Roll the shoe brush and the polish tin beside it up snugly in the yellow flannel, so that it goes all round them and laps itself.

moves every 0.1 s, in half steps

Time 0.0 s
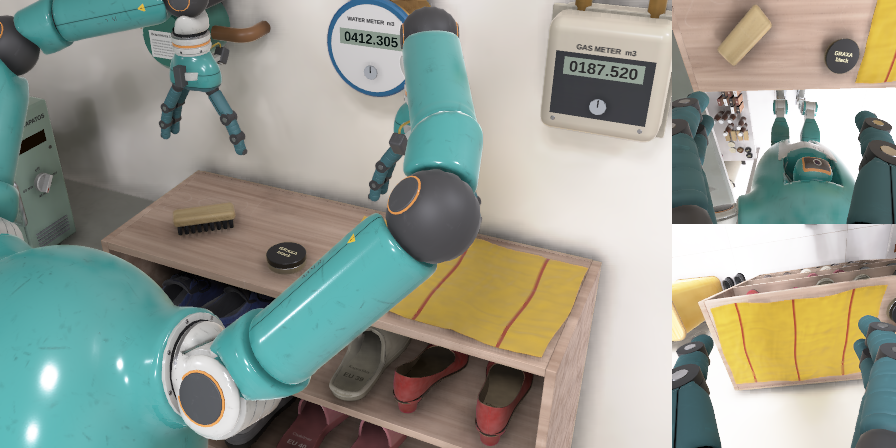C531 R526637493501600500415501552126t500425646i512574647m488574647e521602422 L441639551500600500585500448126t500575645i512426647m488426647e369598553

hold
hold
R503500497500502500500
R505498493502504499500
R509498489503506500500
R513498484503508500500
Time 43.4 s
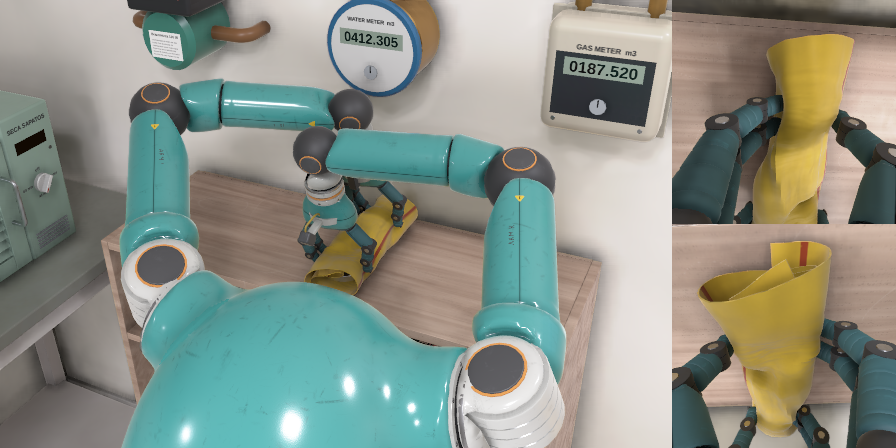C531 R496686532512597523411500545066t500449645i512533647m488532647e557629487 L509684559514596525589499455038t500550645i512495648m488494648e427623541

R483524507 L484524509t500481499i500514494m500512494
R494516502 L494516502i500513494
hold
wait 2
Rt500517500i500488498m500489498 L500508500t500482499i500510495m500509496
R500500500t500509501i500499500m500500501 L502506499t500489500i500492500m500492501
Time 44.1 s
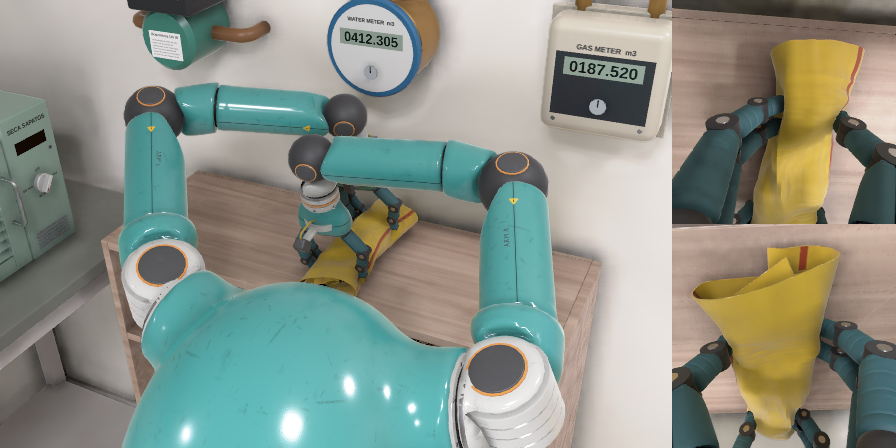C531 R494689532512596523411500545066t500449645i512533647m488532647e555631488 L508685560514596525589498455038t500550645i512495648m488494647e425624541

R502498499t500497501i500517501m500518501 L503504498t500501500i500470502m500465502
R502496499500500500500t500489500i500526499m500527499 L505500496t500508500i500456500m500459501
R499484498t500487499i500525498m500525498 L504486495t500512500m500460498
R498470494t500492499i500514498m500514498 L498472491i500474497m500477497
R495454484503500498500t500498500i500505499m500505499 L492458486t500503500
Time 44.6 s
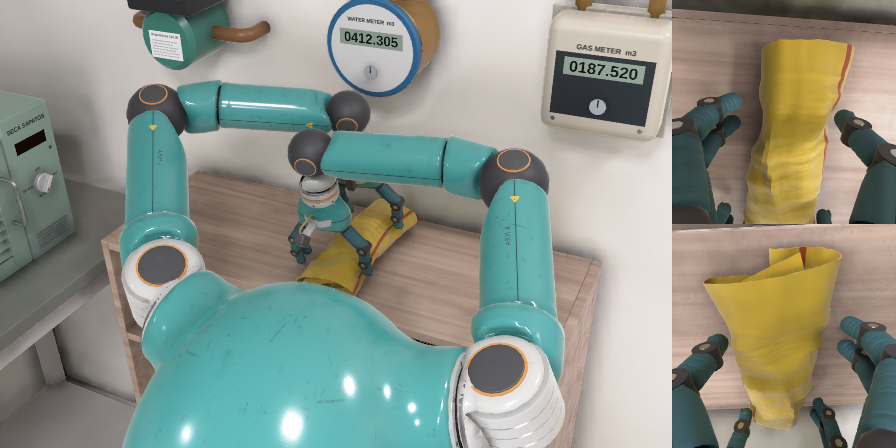C531 R494685532512597523411500545104t500439645i512559647m488559647e555629488 L508683559513596525589499455089t500556646i512451648m488448648e425623540

R494444472505500496500 L489450481502500499500
R496442458512500493500e501452482 L483448473504500499500
R497450448518500491500e501446477 L478454469506500498500
R498464454517500493500 L479466471505500496500
R498478467511500495500 L485478479503500498500
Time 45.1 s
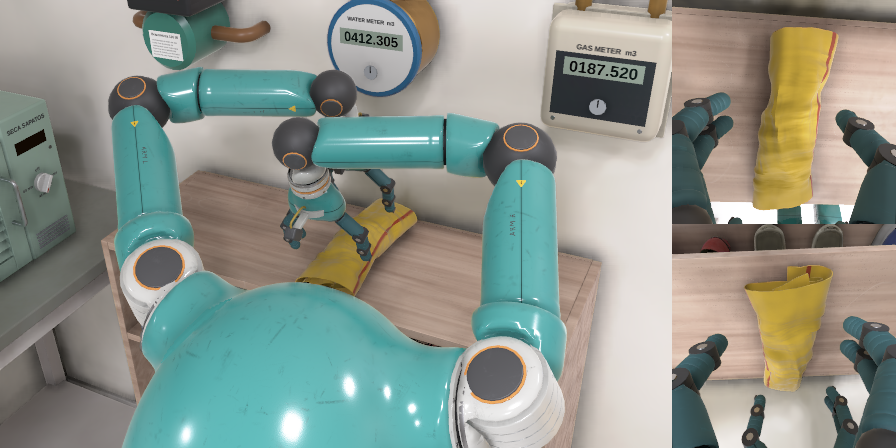C531 R493671521517592535411499545104t500439646i512560646m488560646e555618483 L503671552516595528589499455095t500557646i512445647m488444647e420618537

R499488486505500496500 L493490490
L499498498
hold
hold
hold
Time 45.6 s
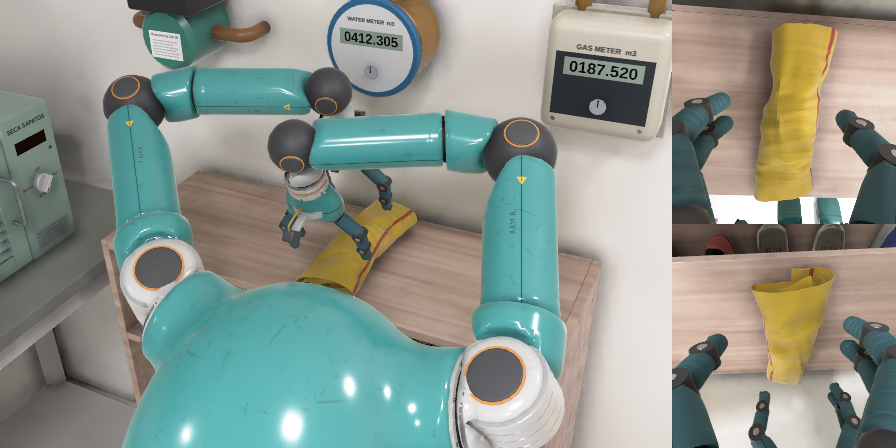C531 R493670519518591537411500545104t500439646i512560646m488560646e555616482 L503669551516594529589499455095t500557646i512445647m488444647e419618536

hold
hold
hold
hold
hold
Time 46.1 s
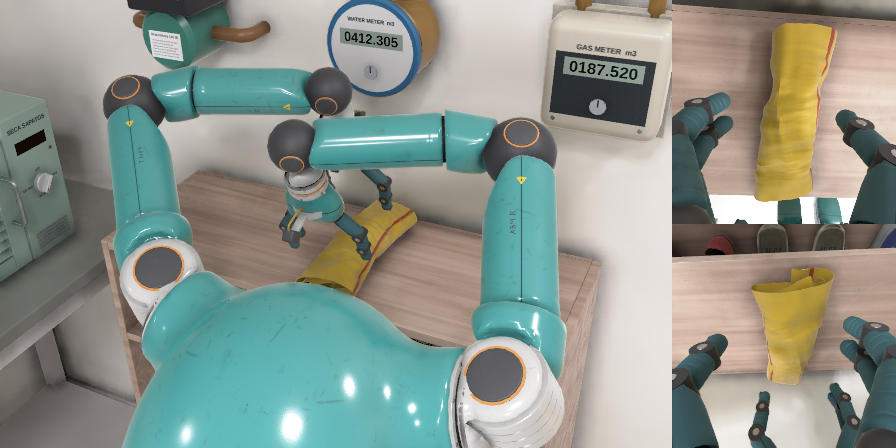C531 R493670519518591537411500545104t500439646i512560646m488560646e555616482 L503669551516594529589499455095t500557646i512445647m488444647e419618536

done
